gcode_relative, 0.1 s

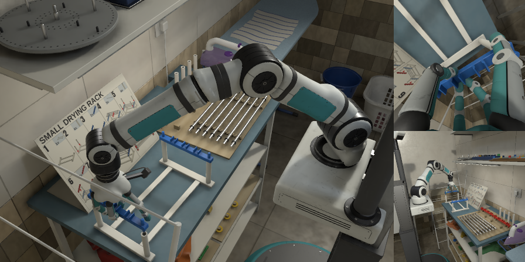R 535 456 1024, 1 -1 -100, 5 100 -1, 15, tips 0 -17 145, 90 -29 145, 8 12 145, -8 12 145, -89 -29 145. Base. Camera -2 918 1921, 38 -64 -67, -86 -51 0

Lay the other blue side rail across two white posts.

G91 G1 X0.2 Y0.3 Z-4.2 A-0.1 B-0.2 C0.0 S0.4
